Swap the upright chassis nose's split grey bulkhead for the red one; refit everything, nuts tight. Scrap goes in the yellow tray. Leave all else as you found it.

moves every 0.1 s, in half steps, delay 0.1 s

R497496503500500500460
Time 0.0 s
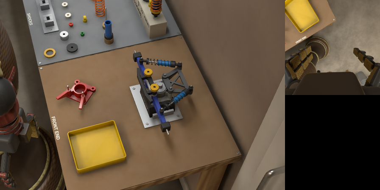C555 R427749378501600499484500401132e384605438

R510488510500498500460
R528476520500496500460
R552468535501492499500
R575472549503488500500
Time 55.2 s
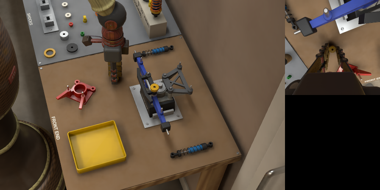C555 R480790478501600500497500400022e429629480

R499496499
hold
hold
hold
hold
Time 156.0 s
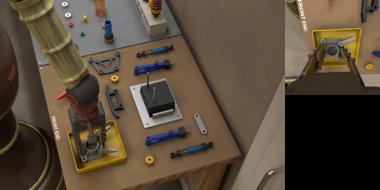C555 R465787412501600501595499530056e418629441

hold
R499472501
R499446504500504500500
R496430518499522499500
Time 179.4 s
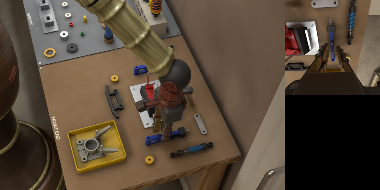C555 R518786421496600499530500405026e443649450

R496520501
hold
hold
R497496500
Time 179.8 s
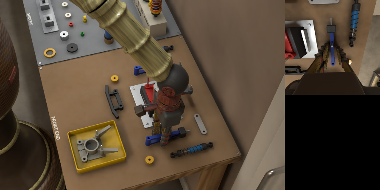C555 R518790421497600498531499405026e444652449

hold
hold
hold
hold
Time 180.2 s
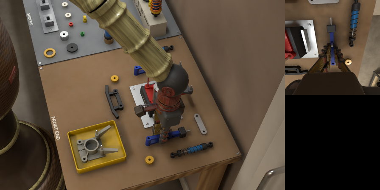C555 R518790420497600498531499405010e444652449

R499476501
R499452501500504500500
R499426504500526500492
R496418507501550499500
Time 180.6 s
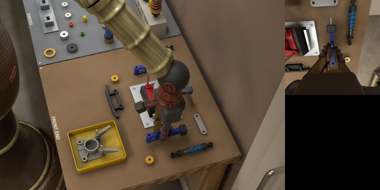C555 R518784420497600498528499404010e443649450

R496422510501566499500
R496434513501570499500
R496446516500570500500
R497448517499572499500
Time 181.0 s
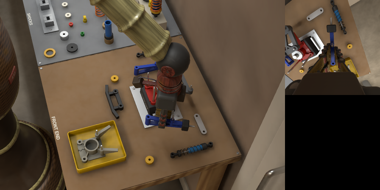C555 R517769423498600501480500402010e438639451

R496450521499572499500
R493450524499572499500
R492450528499572499500
R493450533499570499500
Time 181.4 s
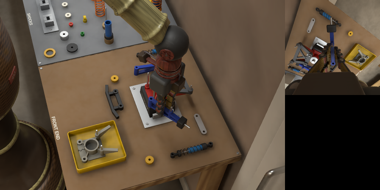C555 R517759427500600500433500426010e434632455

R492454540499566499500
R492460542500558500500
R493478535500542500500
R493494524500524500500
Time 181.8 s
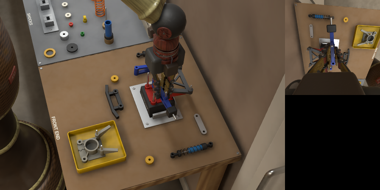C555 R515750435500600500407500463010e430625460

R494502511500510500500
R497498503
hold
hold
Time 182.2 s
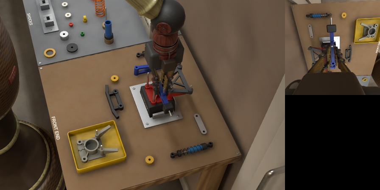C555 R515751438500600500405500470010e429624462

hold
hold
R497496497
hold
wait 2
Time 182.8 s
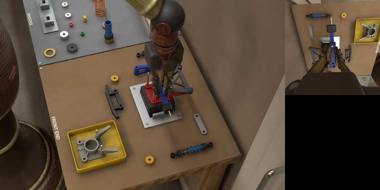C555 R515751438500600500405500470010e429624461

R497500500
R497504500
R497508500
R497508497501502499500
R497508497
